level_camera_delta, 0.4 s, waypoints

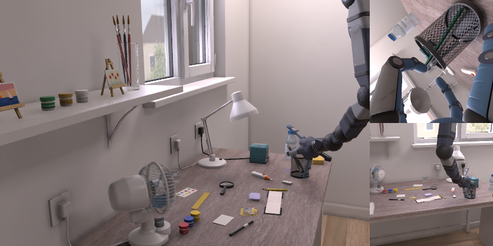R 476 481 1602, -32 39 86, -92 11 -39, 30, tips 0 -23 133, 114 0 129, 0 23 133, -114 0 129. Base. Camera 599, -1 20 98, 100 3 0

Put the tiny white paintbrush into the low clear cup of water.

R505495480500500500499t500499500i500500500m500500500r500500500
